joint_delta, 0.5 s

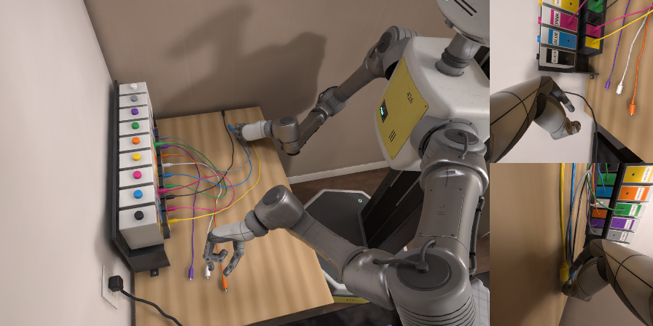R joints 13 23 -49 108 -39 -83 9, 567 -213 12, 37 -76 -54, 90 44 0, 11, tips 15 31 134, 17 70 135, 7 47 80, -11 44 71. L joints 88 81 -119 128 17 -69 68, 606 418 175, 17 64 -75, -97 26 0, 12, tips 15 -31 134, 16 -70 136, 6 -47 80, -11 -43 71. Torso joints 644. Base. Camera 568 691 966, -2 -61 -79, -100 -3 4

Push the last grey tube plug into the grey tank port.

R499500500497501502502489t501505500i500495500m500500500r500500500 L500500500500500500500499t500500500i500500500m500500500r500500500 B500500500
